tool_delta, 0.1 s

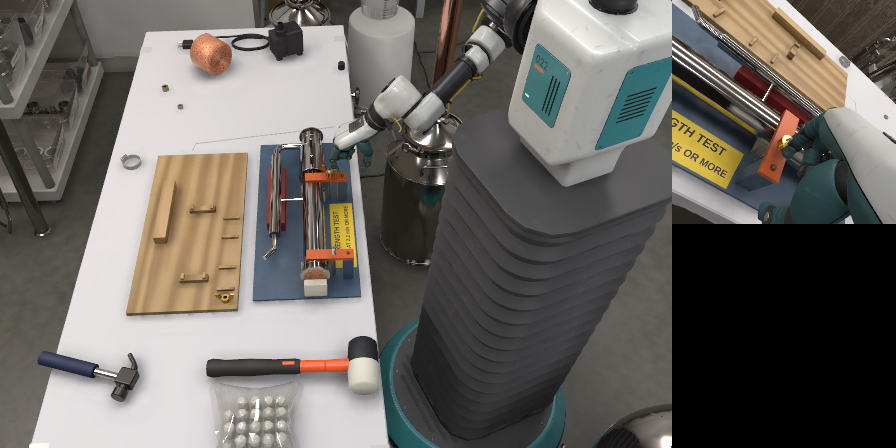R 34 1015 1060, 0 100 1, -100 0 -4, 32, tips 15 15 124, 14 80 125, 6 43 74, -10 40 66, -22 39 60. Base. Camera 1870, 0 76 66, 100 0 0

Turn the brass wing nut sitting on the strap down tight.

R516511501500500499498t500500500i502494499m500500500r500500500l501500499 B500500500
